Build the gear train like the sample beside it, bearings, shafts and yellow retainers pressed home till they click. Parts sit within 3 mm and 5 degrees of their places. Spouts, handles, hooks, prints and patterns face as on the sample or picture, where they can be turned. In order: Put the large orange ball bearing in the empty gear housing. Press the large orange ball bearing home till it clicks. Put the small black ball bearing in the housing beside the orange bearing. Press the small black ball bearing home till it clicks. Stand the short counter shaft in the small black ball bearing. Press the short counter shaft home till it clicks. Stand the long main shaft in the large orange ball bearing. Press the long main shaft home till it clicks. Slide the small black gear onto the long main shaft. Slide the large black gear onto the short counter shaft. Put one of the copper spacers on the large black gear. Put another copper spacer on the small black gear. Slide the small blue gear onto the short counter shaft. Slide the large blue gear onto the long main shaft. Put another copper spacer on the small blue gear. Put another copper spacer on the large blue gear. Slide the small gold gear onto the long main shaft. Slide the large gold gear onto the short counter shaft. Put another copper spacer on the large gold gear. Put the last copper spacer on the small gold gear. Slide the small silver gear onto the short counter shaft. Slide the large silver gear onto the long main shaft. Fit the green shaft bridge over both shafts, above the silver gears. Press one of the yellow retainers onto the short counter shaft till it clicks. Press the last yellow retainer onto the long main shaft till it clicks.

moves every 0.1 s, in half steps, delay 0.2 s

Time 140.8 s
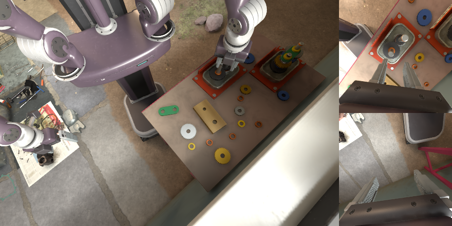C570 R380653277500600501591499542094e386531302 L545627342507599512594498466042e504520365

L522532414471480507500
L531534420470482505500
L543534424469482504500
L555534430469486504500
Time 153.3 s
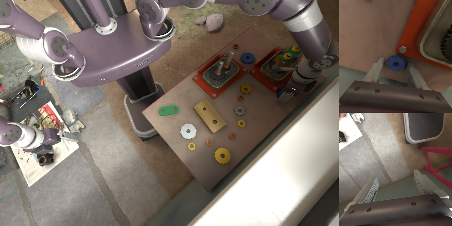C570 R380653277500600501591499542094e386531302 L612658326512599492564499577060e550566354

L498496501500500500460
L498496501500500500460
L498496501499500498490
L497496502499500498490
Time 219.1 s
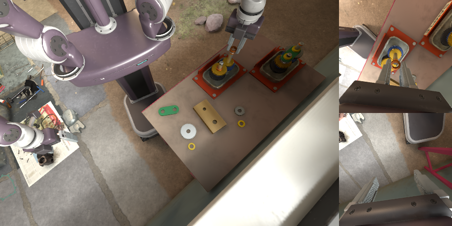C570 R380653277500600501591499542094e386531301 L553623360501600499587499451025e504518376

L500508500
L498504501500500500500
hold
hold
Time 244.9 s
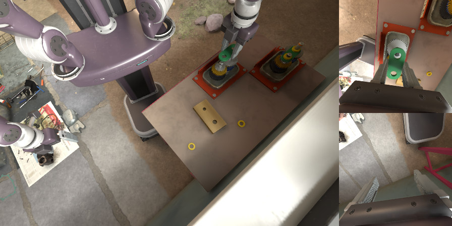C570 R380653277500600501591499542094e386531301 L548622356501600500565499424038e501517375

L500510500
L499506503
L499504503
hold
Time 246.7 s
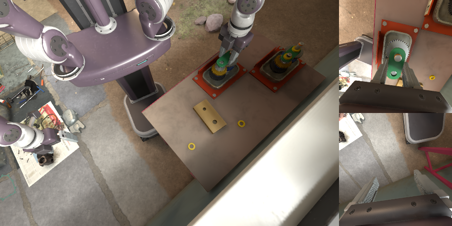C570 R380653277500600501591499542094e386531301 L548630356500600499565499424038e507520373

L498518501
L501518502
L501514502
L500508500
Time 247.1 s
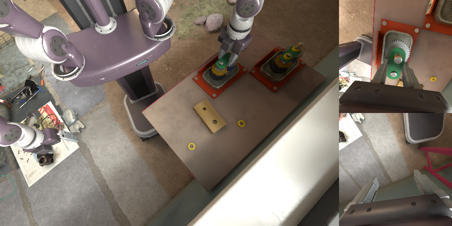C570 R380653277500600501591499542094e386531301 L548633355500600499565499424038e509521372

L498502501
hold
hold
hold
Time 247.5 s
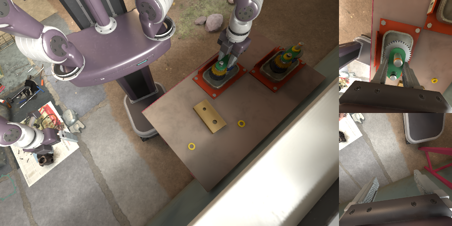C570 R380653277500600501591499542094e386531301 L548635355500600499565499424038e510522372

L500500500500500500513
hold
hold
L499498503
L498492501
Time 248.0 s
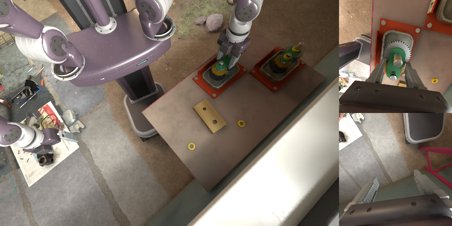C570 R380653277500600501591499542094e386531301 L548635355500600499565499424051e510522372

L498480501
L493470486
L484462461
L473466437500498500500
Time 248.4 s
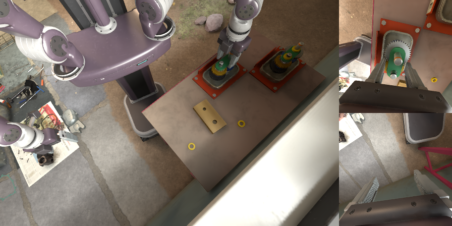C570 R380653277500600501591499542094e386531301 L548633355500600499565499424051e509521372

L464484421
L460500411500498500500
L459512409498498501500
L459516409498498501500
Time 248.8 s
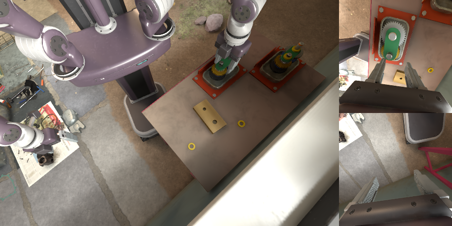C570 R380653277500600501591499542094e386531301 L542627343501600500566499425051e503519369

L460520411498498501500
L459522409497498502500
L459522409496498501500
L460520411497498499500
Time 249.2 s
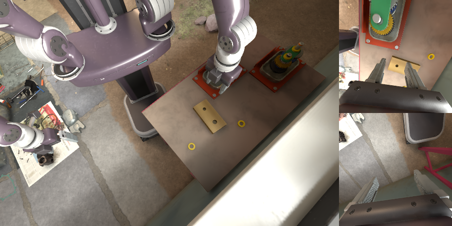C570 R380653276500600501591499542094e386531301 L533631322501600500567500426051e503522358

L460520411498498501500
L460522411498498501500
L460526411497496502500
L460528411
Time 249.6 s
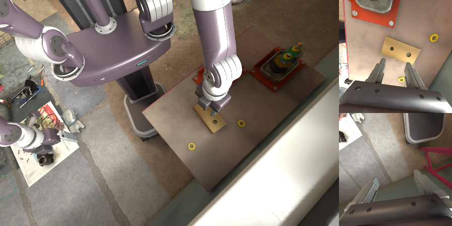C570 R380653276500600501591499542094e386531301 L525635302501600500569499427051e502528345

L462532413497498499500
L465536425
L472538439
L482534459497498502500
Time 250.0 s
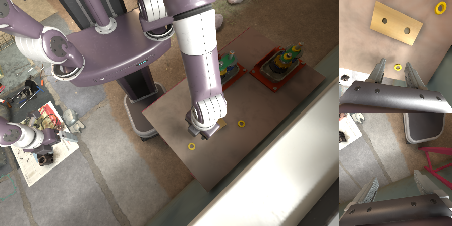C570 R380653276500600501591499542094e386531301 L516641283501600500570499429051e499537331

L491528479
L497518495
hold
hold
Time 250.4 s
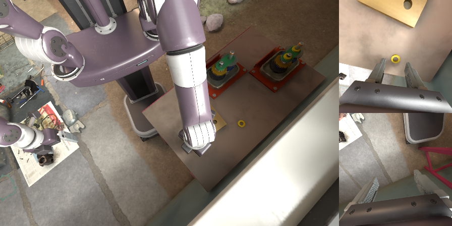C570 R380653276500600501591499542094e386531301 L511649273500600499571499429051e498545323

hold
L501512502500500500494
L501524502
L501530502
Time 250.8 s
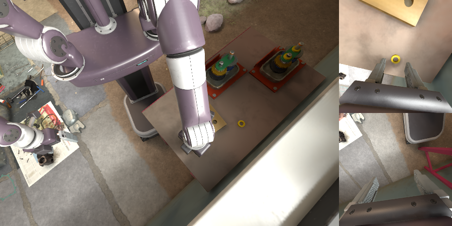C570 R380653276500600501591499542094e386531301 L511650273500600498571499429051e498546323

L501530502
L502524503
L502514503
L499506503
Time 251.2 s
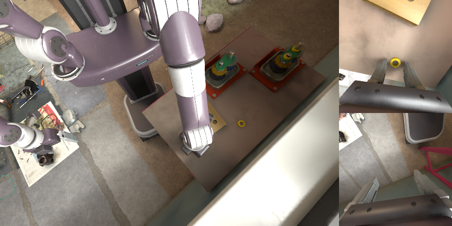C570 R380653276500600501591499542094e386531301 L511656273500600499571499429045e498550321

hold
hold
hold
L501498502500502500460
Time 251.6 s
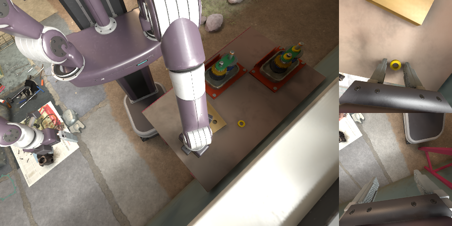C570 R380653276500600501591499542094e386531301 L511659273500600499571499429045e498552320

L501498502502502499460
L501498502500500500472
hold
L502494506
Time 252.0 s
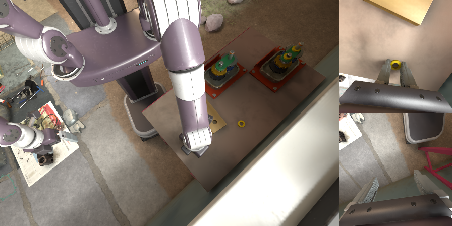C570 R380653276500600501591499542094e386531301 L511658273501600499570499429027e498552320

L503484512
L512474528
L521466553500498500500
L528462575502496499500
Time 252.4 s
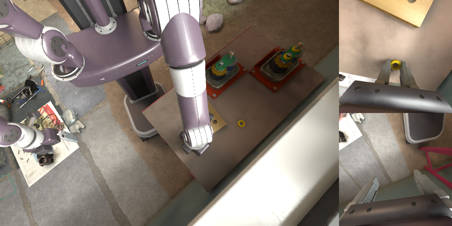C570 R380653276500600501591499542094e386531301 L512656274500600499570499429027e498550321

L533460586502496499500
L535460592
L535460592503496501500
L536462591503496501500
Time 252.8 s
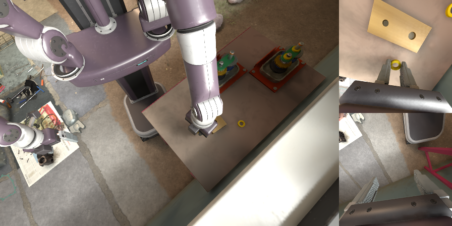C570 R380653276500600501591499542094e386531301 L519648290501600498572498431027e501539331

L537462593503496501500
L536462594502496499500
L536462594502496499500
L535464592
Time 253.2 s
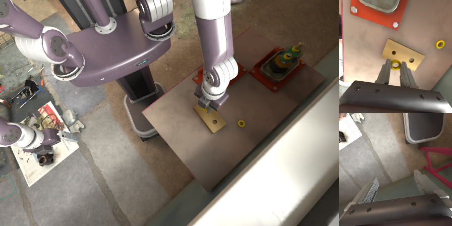C570 R380653276500600501591499542094e386531301 L527640310500600498574499433027e504529346

L535464592503498501500
L535464592503496501500
L536464591502496499500
L533470586502496499500
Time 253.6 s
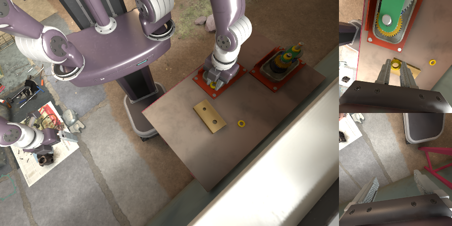C570 R380653276500600501591499542094e386531301 L534632330500600498575499434027e503522361

L528478575
L523486557
L514496536
L508502519503498501500
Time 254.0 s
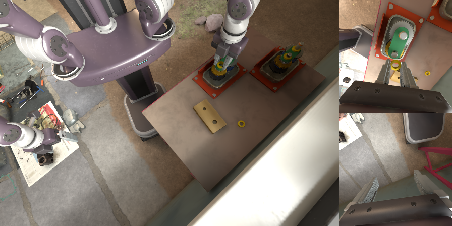C570 R380653277500600501591499542094e386531301 L541626348500600498577498436027e501518372

L504502509
hold
hold
L498498501
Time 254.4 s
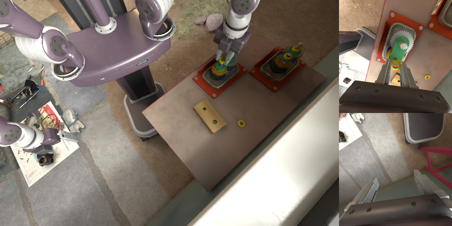C570 R380653276500600501591499542094e386531301 L543627351500600499578499437027e502518373

L498502501
L500510500
L500514500499500498500
L500512500
L498508501
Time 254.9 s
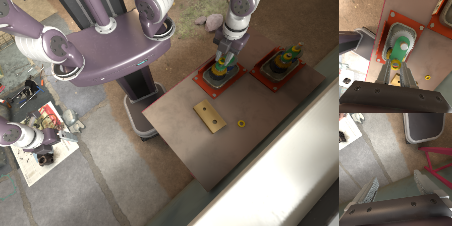C570 R380653277500600501591499542094e386531301 L543628351500600499578499437027e503518373

L499506503
hold
L500504500
hold
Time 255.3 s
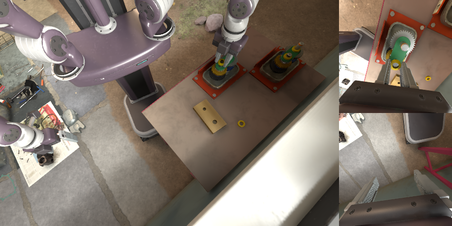C570 R380653277500600501591499542094e386531301 L543630351501600499578499437027e504519372

hold
hold
L499506503
L499512503
L500512500
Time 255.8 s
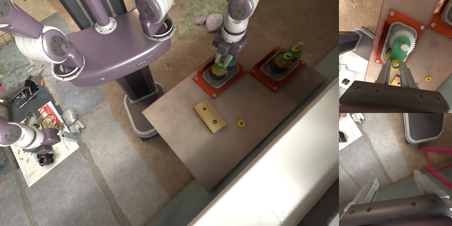C570 R380653277500600501591499542094e386531301 L543630351501600499578499437027e504519372

L500510500
L501512502
L499512503
L500516500
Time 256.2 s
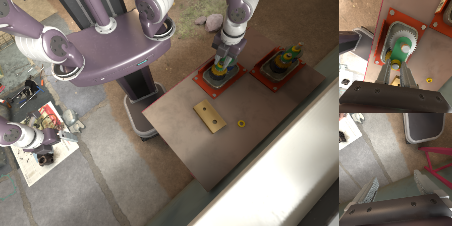C570 R380653277500600501591499542094e386531301 L543633351501600499578499437027e506520371

L500522500
L500528500
L500532500
hold
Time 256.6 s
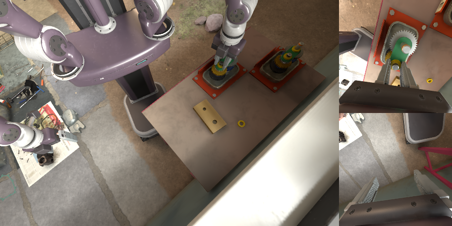C570 R380653277501600501591499542094e386531301 L543634351501600499578498437027e507521371

hold
L500520500
L500508500
L500506500
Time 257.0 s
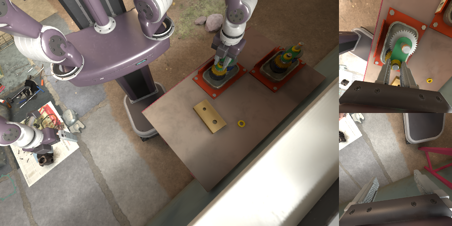C570 R379653277501600501591499542094e386531301 L543634351502600499578498437027e507521370

hold
hold
L500502500
L500498500
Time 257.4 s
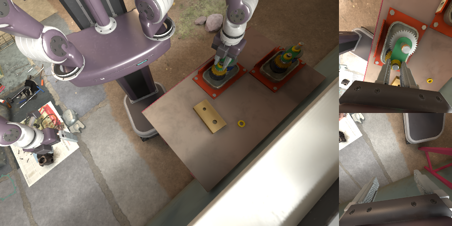C570 R380653277500600501591499542094e386531301 L543634351501600499578499437027e506521371

hold
hold
hold
L500498500500500500518
hold
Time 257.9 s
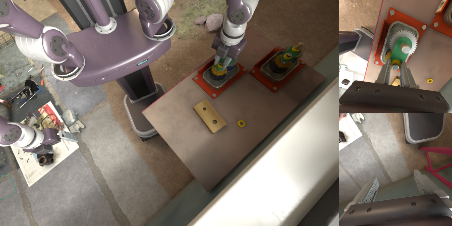C570 R380653277500600501591499542094e386531301 L543634351501600499578499437027e506521371

hold
hold
L499492503
L501480502
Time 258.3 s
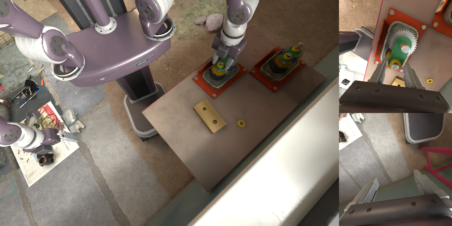C570 R380653276500600501591499542094e386531301 L543633351501600499578499437045e506520371

L506468487
L513458462
L523474437500498500500
L531508420500496500500
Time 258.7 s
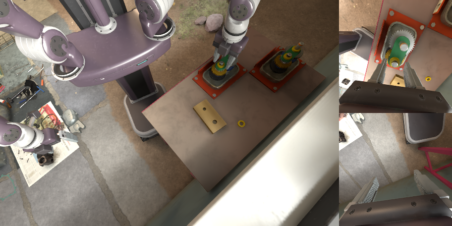C570 R380653277500600501591499542094e386531301 L543629350501600499578499437045e504519372

L536534409
L536542406498496501500
L535544408
L534544410497496499500
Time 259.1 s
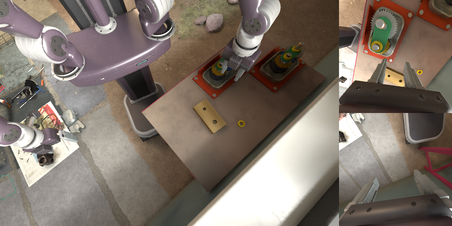C570 R380653277500600501591499542094e386531301 L550629333501600500579499438045e510523362

L534544410
L533544411498498497500
L530544418498496497500
L525542433
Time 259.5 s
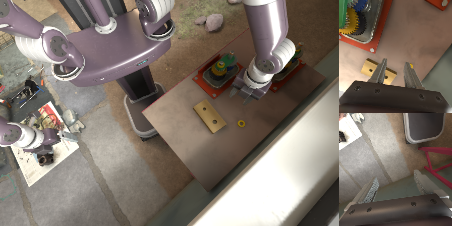C570 R380653276500600501591499542094e386531301 L557639313500600500580500440045e520535348

L518534452497498499500
L511526473
L505516489
hold
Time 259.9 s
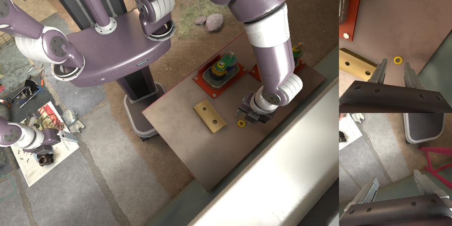C570 R380653276500600501591499542094e386531301 L563648298501600500582500442045e525547337

L500500500
hold
hold
L499512503
L499524503
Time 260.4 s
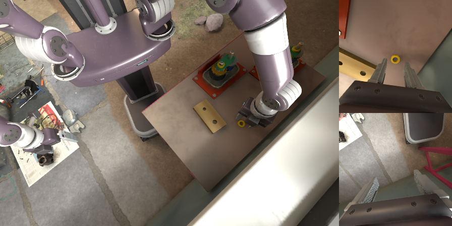C570 R380653276500600501591499542094e386531301 L563650296501600499582499442045e526549336

L499530503
L498532501
L500524500
L499514503
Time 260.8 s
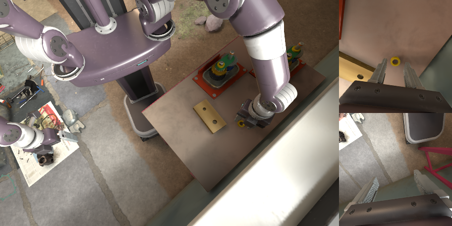C570 R380653276500600501591499542094e386531301 L563654296501600499582499442045e527552335

L499504503
hold
hold
L500498500500500500460
